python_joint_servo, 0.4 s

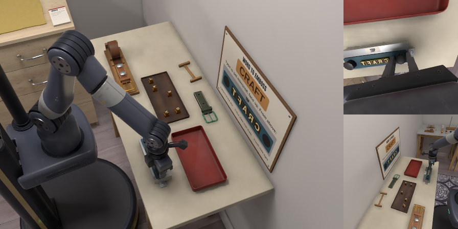R joints 47 33 98 0 49 129, 334 -300 45, 0 0 -100, 7 -100 0, 32. Torso joints 414. Base. Camera 116 -862 1117, 27 56 -78, 90 -44 0
arm.servo_j([0.828, 0.571, 1.715, -0.004, 0.854, 2.248])
arm.gripper.move(0.032)
torso.move(0.414)
base.move(0.000, 0.000, 0.000)

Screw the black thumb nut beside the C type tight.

arm.servo_j([0.830, 0.570, 1.715, -0.002, 0.854, 1.369])
